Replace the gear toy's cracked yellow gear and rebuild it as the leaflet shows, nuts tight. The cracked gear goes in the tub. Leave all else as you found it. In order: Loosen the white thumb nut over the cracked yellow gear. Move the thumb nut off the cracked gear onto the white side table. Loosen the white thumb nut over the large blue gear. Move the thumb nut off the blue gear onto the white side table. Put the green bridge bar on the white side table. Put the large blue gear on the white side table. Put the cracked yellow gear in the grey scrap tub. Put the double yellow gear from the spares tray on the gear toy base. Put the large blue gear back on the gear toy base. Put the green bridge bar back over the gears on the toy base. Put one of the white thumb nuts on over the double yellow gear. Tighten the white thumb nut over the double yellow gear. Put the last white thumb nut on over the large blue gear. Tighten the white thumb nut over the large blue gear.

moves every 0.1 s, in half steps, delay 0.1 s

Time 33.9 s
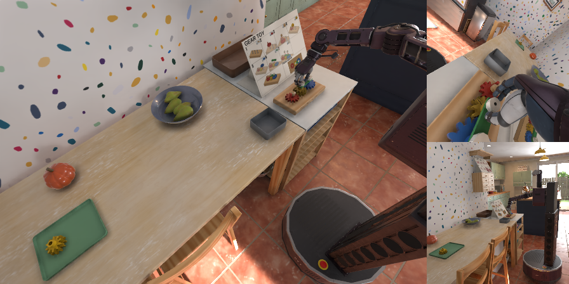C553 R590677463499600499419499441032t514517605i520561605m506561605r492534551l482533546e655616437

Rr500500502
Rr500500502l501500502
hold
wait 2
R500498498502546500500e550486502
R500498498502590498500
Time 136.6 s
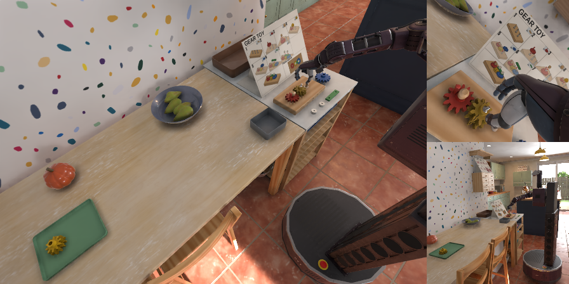C553 R590673463500600500434500575037t512514604i520564605m505564605r491534555l482533550e671614436

R500534498t500502500i500499500m500499500r501500500l501500500
R500540498t500506499i500497499m500497499r500500499l500500499
R500536498t500497500i500501500m500500501r500500501l500500501
R498526498
R498512498m500501501
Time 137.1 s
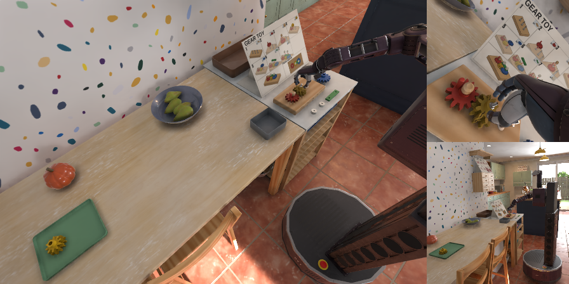C553 R590681463500600500434500576028t513520604i520561605m505561605r492534555l482533549e670618436

hold
hold
Rt500506500i500495500m500494499
Rt500510500i500490500
Rt500504500i500495500m500495500
Ri500495500m500496500
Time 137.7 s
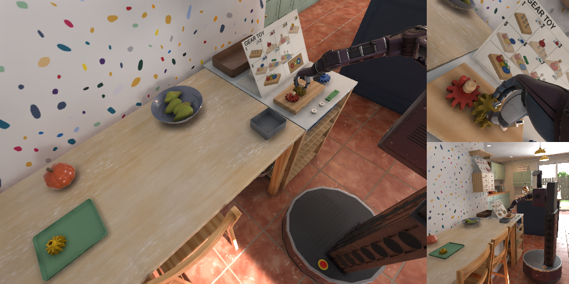C553 R590683463500600500434500575024t513521604i520558605m505558605r492534555l482533550e670619435

R500500498i500499500m500498500
Rt500505499i500497499
Rt501510498i499496499m500498499r500500498l501500498
Rt501513497i499495498m500497498
Rt501511497r500500497
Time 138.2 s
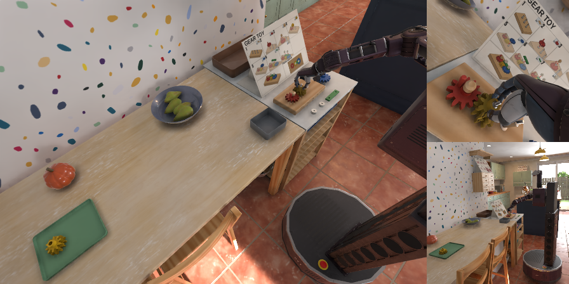C553 R590683463500600500434500575019t513523604i520554605m505555605r492534555l482533550e670619435

Rt501511497i499493498m500496498l500500498
Rm500496499r500500498
Rr500500498l500500498
Rr500500498l501500498
hold
R498488498r500500498l500501498
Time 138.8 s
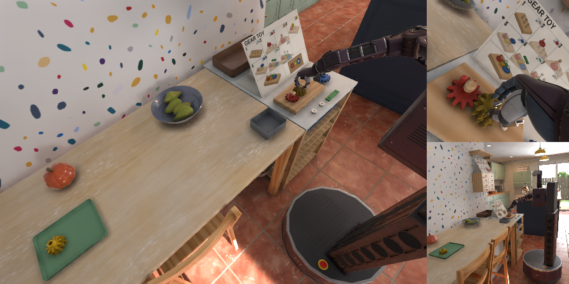C553 R590683463500600500434500575018t513524604i520554605m505554605r492534551l482533546e670619435

R498470498
R500448498
R500432498t500511497i500494499r500501498l500501499
R493430493500498500500
R482436481500494500500e497464506
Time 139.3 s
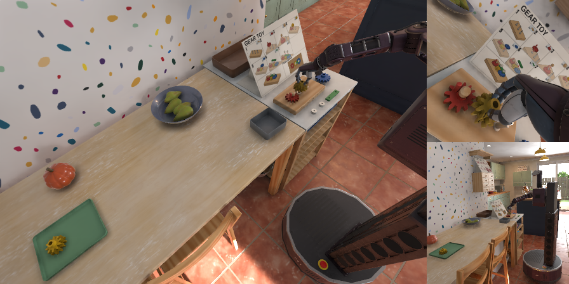C553 R590674463500600500434500576018t513524604i520554605m505554605r492534549l482534544e671615436

R465454463500488500500
R443476440500480500500t502511497r499501499l500500499
R426492424500472500500
R419498418500470500500
R421500416500470500500e432504502
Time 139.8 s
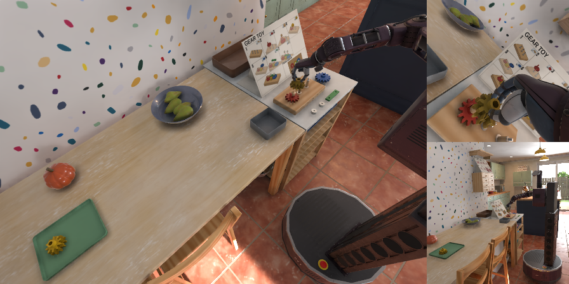C553 R580665452500600500425500566017t512524604i521553606m505554605r491535547l482535543e665611437

R421500418500470500500t503510498i498494498r500501500e432498500
R421498418500470500500
R421498418500472500500
R421498416500472502500
R419500416500470502500
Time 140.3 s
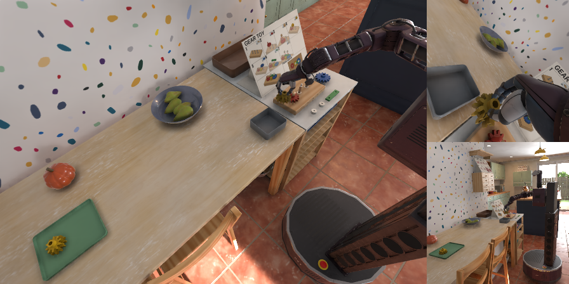C553 R560665432500600500411500545018t513524604i520554605m505554605r491536547l482535543e646612437

R428514426500468500500
R443538440500468500500e446518480
R465552461500474500500e464526483
R484550481500482502500e485526489
R498534494500488502500
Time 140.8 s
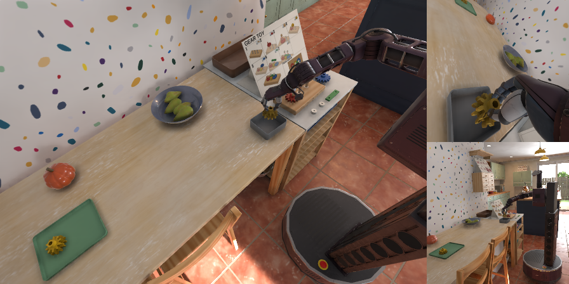C553 R544671416501600500402500520018t513524604i520554605m505554605r491536547l482535543e630616432

R502516498
hold
R500500498
hold
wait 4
R500516498
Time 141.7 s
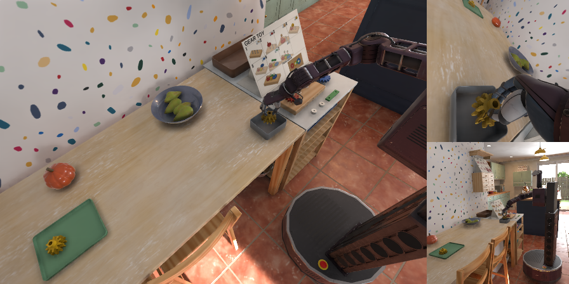C553 R544676415500600500401500515018t513524604i520554605m505554605r491536547l482535543e630618431

R500534498
R500552498
R500556498
R500552496
R500538498
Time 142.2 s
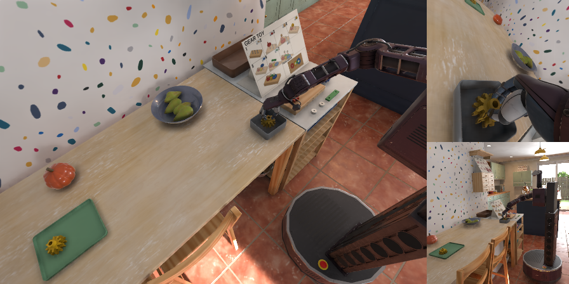C553 R544685416500600500401500515018t513524604i520554605m505554605r491536547l482535543e630624429

R500522498
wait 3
Rt501505499i500497499m500498500
Rt500501500i500499500m500499500
Rt500498500i500502500m500502500
R500496498500498500500t500496500i500504500m500504500
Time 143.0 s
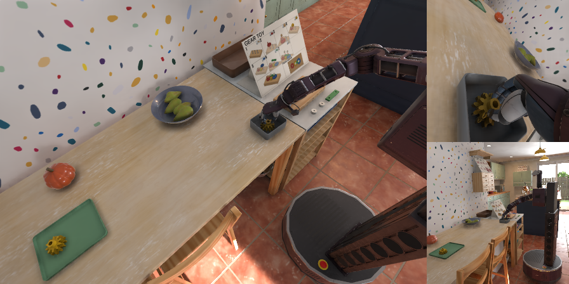C553 R544690415500600500401500515019t513523605i520555606m505554605r491536547l482535543e630627428

R500482498t500492500i500510500m500509500r500500501l500500501
R500462498r500497503l500498504e501472510
R500442498i500505500r500499504l500499503e501460514
R500432498r500499503l501499505
R500428498r500500505
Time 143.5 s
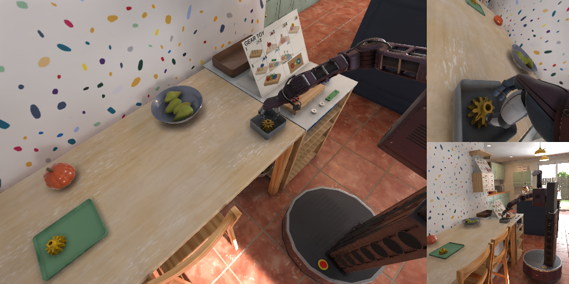C553 R544682416499600500401499514036t513515605i520564606m505563605r491534550l481534546e630623430

R500428498l501499503
R504428502500502500500r500500504l500500501
R513430511500506500500r500500502l500500501
R531444530500516500500l500500501
R550460548500526498500e548470518
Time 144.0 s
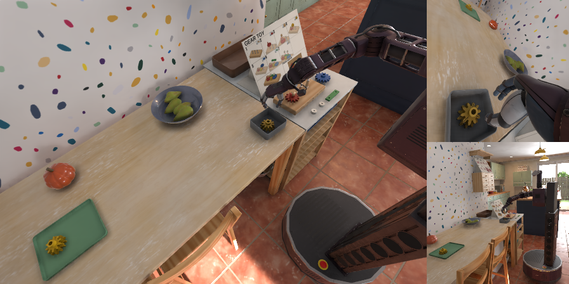C553 R546664417499600500402499517037t513514605i520564606m505564605r491534555l482533549e632613433

R565478563500532498500e564480519
R572492570500536500500e572490516
R576500572500536500500e573498512
R576500574500536500500e571496508
R576500574500538498500
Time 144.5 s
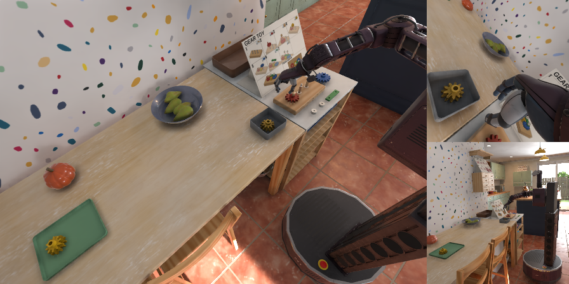C553 R563661434499600500411499545037t513514605i520564606m505564605r491534556l482533550e648609437

R574498574500538498500
R574500574500538498500
R576500574502538500500
R576500572502538500500
R574498572500536500500e550492494
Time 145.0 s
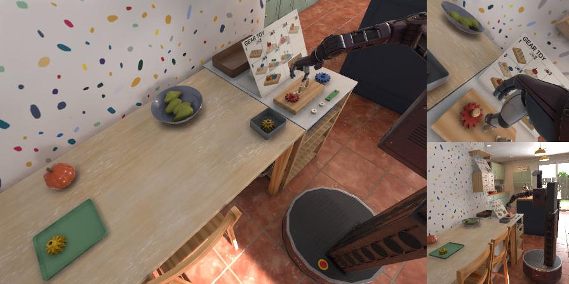C553 R582661454500600500430500572037t513514605i520564606m505564605r491534556l482533550e665609438

R570498571500534500500
R566498565502532500500
R550500548502526498500
R535498531500518498500
R515498515
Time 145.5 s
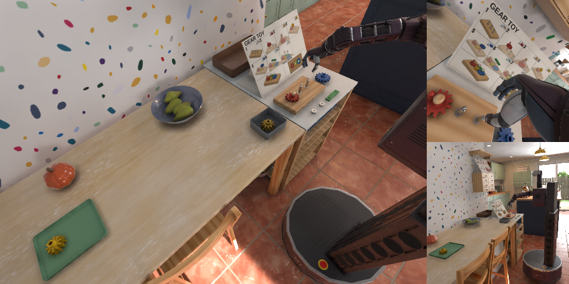C553 R598661470500600500452500587037t513514605i520564606m505564605r491534556l482533550e675608436

hold
R500498498502500500500
hold
hold
B500503503
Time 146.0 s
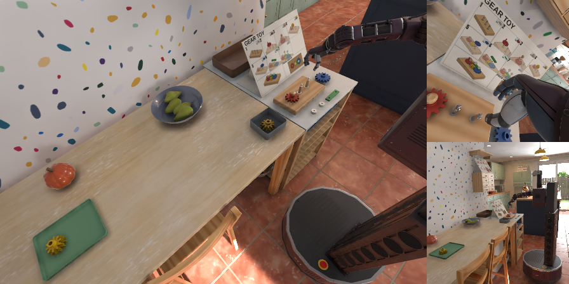C553 R599661471500600500454500589037t513514605i520564606m505564605r491534556l482533550e676608436

B500510510
B500521521
B499533532
B498542542
B498551551
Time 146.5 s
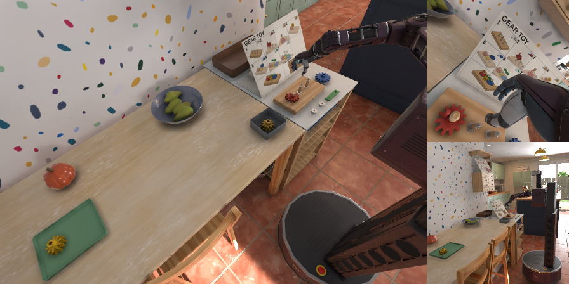C553 R579661462500600500447500585037t513514605i520564606m505564605r491534556l482533550e662608433

B497557556
B497562561
B496564564
R500498496 B496564565
B496563564
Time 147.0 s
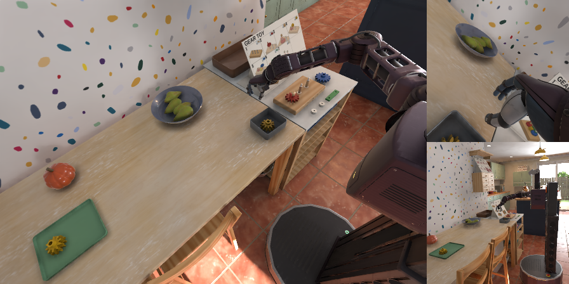C553 R523661424500600500429500570037t513514605i520564606m505564605r491534556l482533550e613608417

B497560560
B497555554
B498548548
B498539539
B499529529
